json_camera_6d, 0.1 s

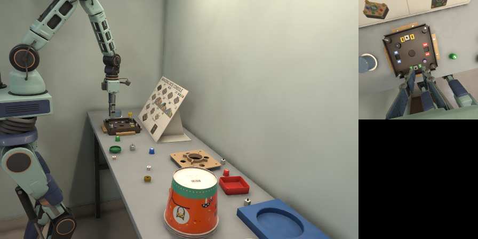R -358 -33 1467, -7 95 31, 42 31 -86, 22. Base. Camera 543, 7 -95 -31
{"arm": {"position": [-0.358, -0.033, 1.467], "rotation": [0.907, -0.065, 0.416, 0.415, 0.309, -0.856], "gripper": 0.022}, "base": [0.000, 0.000, 0.000]}

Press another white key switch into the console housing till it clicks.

{"arm": {"position": [-0.358, -0.033, 1.467], "rotation": [0.907, -0.064, 0.417, 0.415, 0.311, -0.855], "gripper": 0.022}, "base": [-0.001, -0.015, 0.000]}
